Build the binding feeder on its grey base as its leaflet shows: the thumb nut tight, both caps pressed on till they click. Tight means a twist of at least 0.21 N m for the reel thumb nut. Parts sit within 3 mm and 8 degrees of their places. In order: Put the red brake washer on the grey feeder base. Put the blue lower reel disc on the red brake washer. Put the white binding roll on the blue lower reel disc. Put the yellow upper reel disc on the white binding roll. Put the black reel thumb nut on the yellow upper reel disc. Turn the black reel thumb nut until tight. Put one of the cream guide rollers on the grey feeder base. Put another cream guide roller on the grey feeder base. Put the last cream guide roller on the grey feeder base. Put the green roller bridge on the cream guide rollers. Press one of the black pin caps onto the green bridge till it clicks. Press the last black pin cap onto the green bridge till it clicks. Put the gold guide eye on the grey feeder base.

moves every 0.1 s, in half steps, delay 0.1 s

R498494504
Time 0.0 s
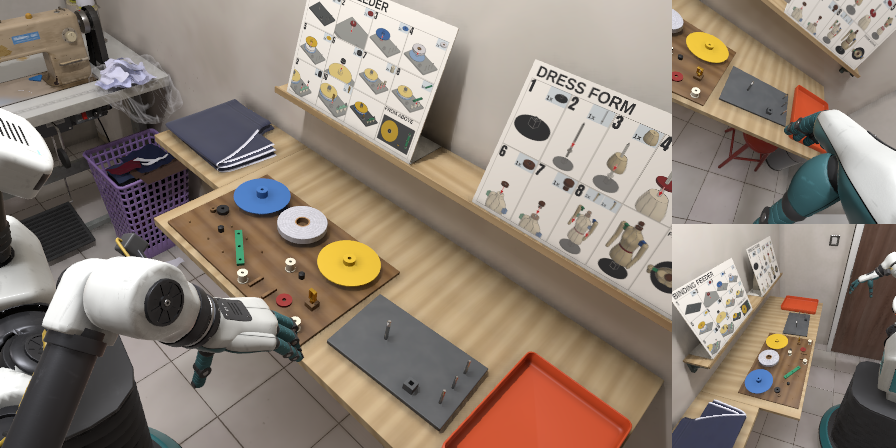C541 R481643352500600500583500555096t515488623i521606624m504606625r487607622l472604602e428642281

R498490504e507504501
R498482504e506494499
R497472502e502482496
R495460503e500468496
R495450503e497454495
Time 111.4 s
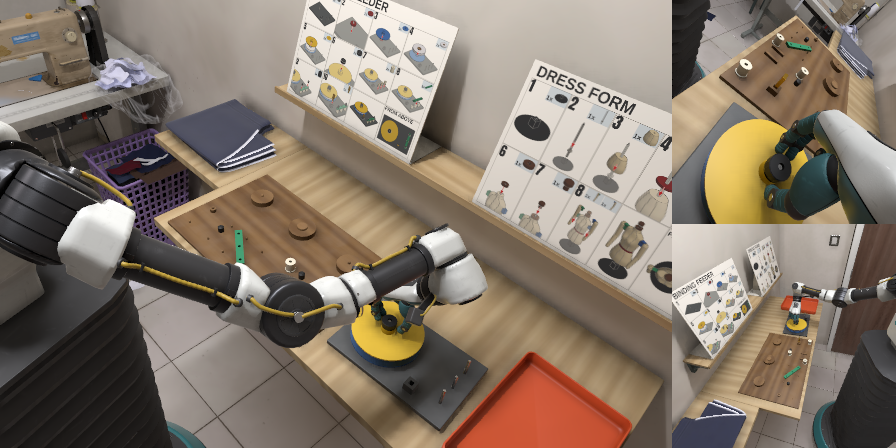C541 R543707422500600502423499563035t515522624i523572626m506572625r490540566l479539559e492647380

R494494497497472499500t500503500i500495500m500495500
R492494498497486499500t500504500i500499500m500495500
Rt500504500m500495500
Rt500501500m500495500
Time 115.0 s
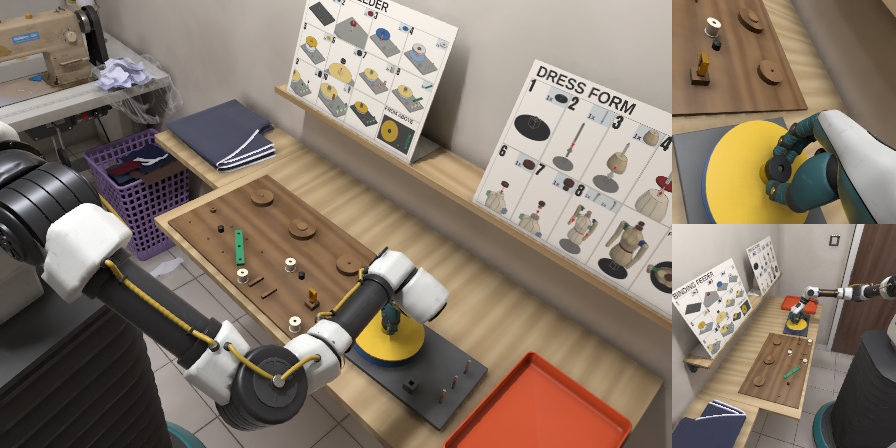C541 R543707421500600500498500600026t515526625i524568626m506567626r490540566l479539559e486648344

R497498499500516500500t501509498i499495499m500496498r500500499l500500499
R496496500500542500500t500499501i500501501m500501501r500500501l500500501
R496496500500564500500t500498501i500501500l500500501
R496496500500570500500i500501500
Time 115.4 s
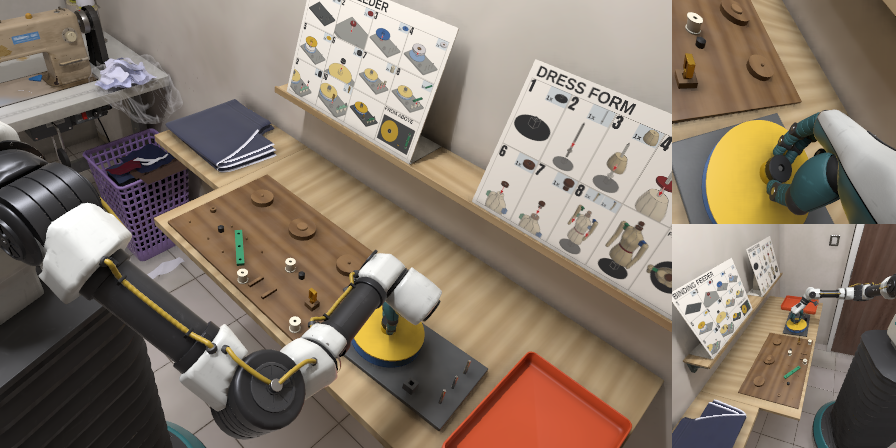C541 R543707421500600500515500599026t514526625i524568627m506567626r490540566l479539559e486647342

R497496502502554499500t500497500i500502500m500502500
Rt500494500i500506500m500506500
R497498502500490500500t500492500i500508500m500509499
R498498501498458501500t500498499i500502499m500503499
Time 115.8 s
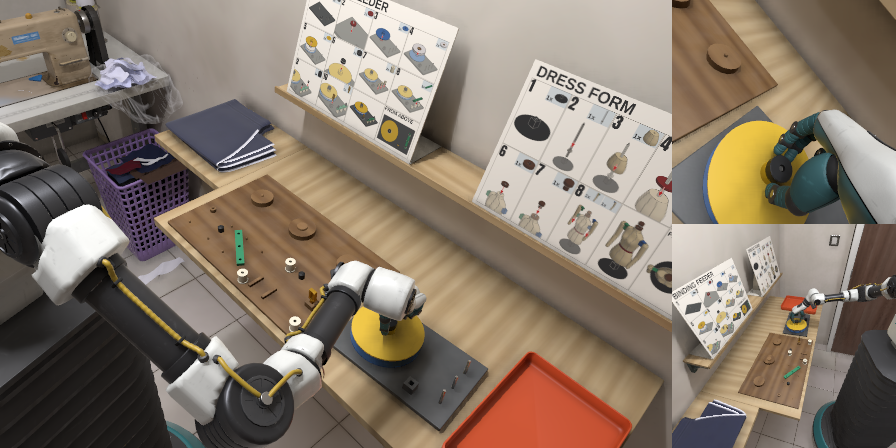C541 R542707421500600501543499590035t515522625i524572626m506572627r490540566l479539559e483648337

R500496500498438501500t500510499i500491499m500493499
R500496500500432500500t501509499i500493499m500494499
R497496502502446499500i500494500m500494500
R497496502502470499500t500501500i499499500m500495500
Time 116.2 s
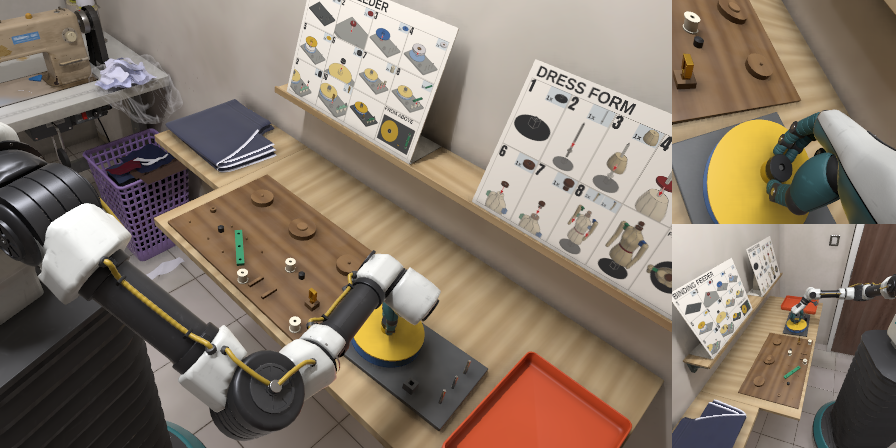C541 R543707421500600500506500600027t515527624i524569626m506569625r490540566l479539559e486647342

R497496502500490500500t500507498i499496499m500497499r500500499
R497496499t501521493i498491497m500492496r500500497l500500498
Rt503532487i498485495m499487493l501500497
R498496501500504500500t502530488r500500497
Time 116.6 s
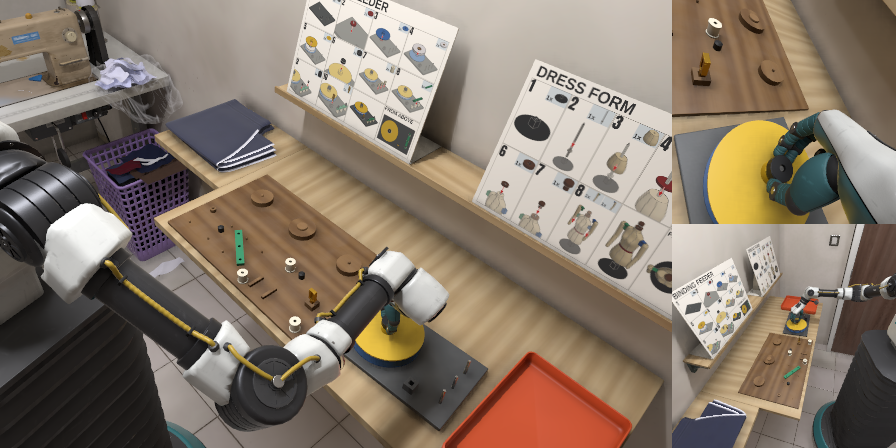C541 R542707421500600500498500600023t515529624i523567625m506567625r490540565l478539558e486648345

R498494501500522500500t501520493i499490497m500490496r500500497l501501497
R497494502499540498500t500515496i499493498m501493498r500500497
R496496500499550498500r500500497l500500498
R498496501500548500500t501510497i499495499m500495498l500500499
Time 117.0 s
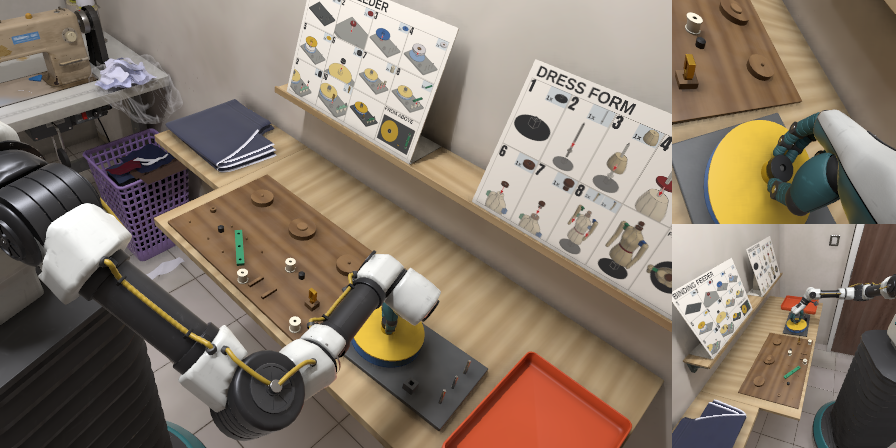C541 R542707421500600500515500599023t514529624i524566625m506568625r490540561l479540555e486647342

R498496501t501503499i500499500m499498499r500500501l500500501
R498496501502506499500t501499500i500501500m499501500
R498496501499480498500t501497500i500503500m500503500
R498496501499462498500t501505500i499498500m501498500r500500505l500499505
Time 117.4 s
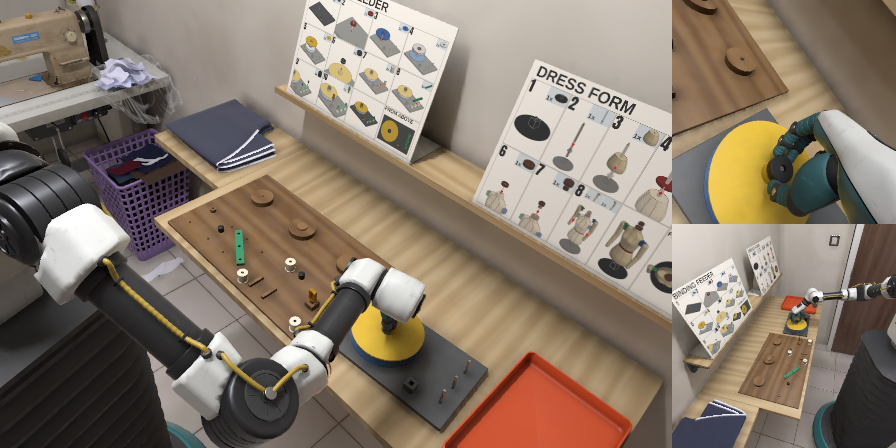C541 R542707421500600501529500596026t514527624i524568625m506569625r490540561l479540555e484647338

R498496501500452500500t502514497i499492499m500492498r500501502l500500502
R498496501500454500500t501516496i499491498r500501498l500501498
R498496501500470500500t501516495m500493497r500500497l501501497
Rt500519494i498491497m500492497r499500497l501501498
